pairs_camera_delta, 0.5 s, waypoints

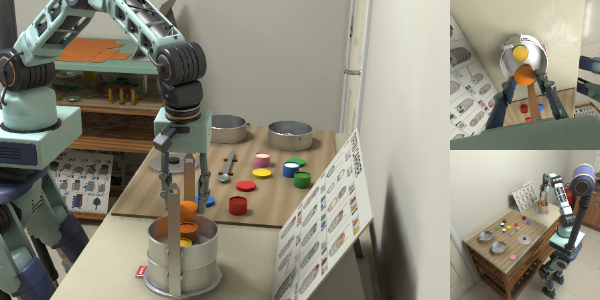R -76 96 1239, 0 87 49, -99 -7 12, 50. Base. Camera 1552, 2 -93 -36

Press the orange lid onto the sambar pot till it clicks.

position x=+0 y=+18 z=+28 grip=-10 | base forward=+0 left=+0 turn_left=+0.0
